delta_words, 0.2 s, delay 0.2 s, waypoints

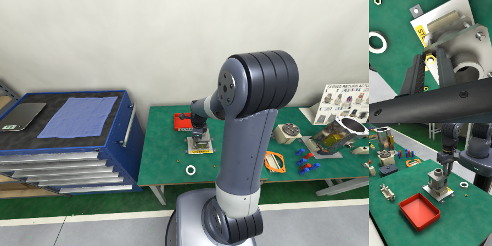R 64 613 409, 0 100 1, 11 -1 99, 19. Base. Head -3 50. Camera 753, 0 77 64, 100 0 0

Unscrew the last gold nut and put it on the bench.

R right 0 cw 51 B500500500 E500500
